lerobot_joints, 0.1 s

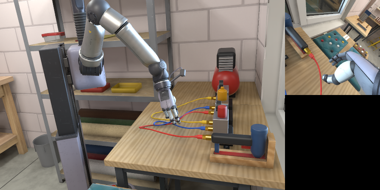R joints 169 34 -33 120 98 35 -38, 367 -448 167, 35 16 -92, -30 -91 -27, 40, tips 12 13 104, 20 65 105, 5 65 105, -8 34 55. Torso joints 805. Base. Camera 117 -1261 558, 15 93 -33, 98 -19 -10
{"j1.pos": 169.4, "j2.pos": 34.1, "j3.pos": -32.7, "j4.pos": 119.8, "j5.pos": 98.1, "j6.pos": 34.5, "j7.pos": -37.8, "grip.pos": 49, "thumb_x.pos": 12.4, "thumb_y.pos": 13.1, "thumb_z.pos": 104.2, "index_x.pos": 20.2, "index_y.pos": 65.3, "index_z.pos": 105.4, "middle_x.pos": 4.9, "middle_y.pos": 65.4, "middle_z.pos": 105.0, "ring_x.pos": -8.3, "ring_y.pos": 34.0, "ring_z.pos": 55.4, "t1.pos": 804.9, "forward.pos": 0.0, "left.pos": 0.0, "turn_left.pos": 0.0}

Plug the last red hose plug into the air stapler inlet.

{"j1.pos": 169.5, "j2.pos": 20.4, "j3.pos": -40.7, "j4.pos": 127.5, "j5.pos": 111.7, "j6.pos": 20.4, "j7.pos": -51.4, "grip.pos": 49, "thumb_x.pos": 12.5, "thumb_y.pos": 13.2, "thumb_z.pos": 104.2, "index_x.pos": 20.9, "index_y.pos": 65.8, "index_z.pos": 105.3, "middle_x.pos": 4.9, "middle_y.pos": 65.7, "middle_z.pos": 104.9, "ring_x.pos": -8.2, "ring_y.pos": 34.0, "ring_z.pos": 55.5, "t1.pos": 804.2, "forward.pos": 0.1, "left.pos": 0.0, "turn_left.pos": 0.0}
